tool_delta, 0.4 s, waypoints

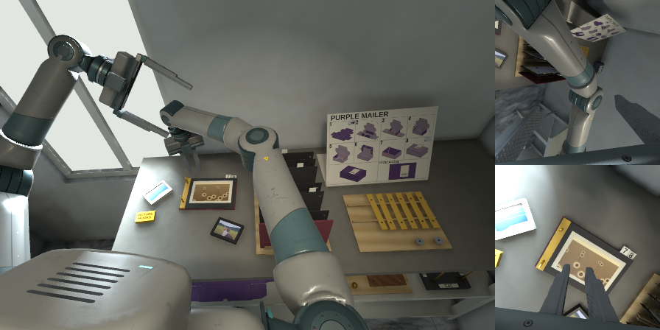R -258 762 684, 4 100 -4, 93 -3 36, 26. L -210 394 557, 83 54 -15, 55 -72 42, 127. Base. Camera 907, -5 74 67, 100 6 0

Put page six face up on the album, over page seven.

R466605413494491440500 L500500500500500500500 B500500500
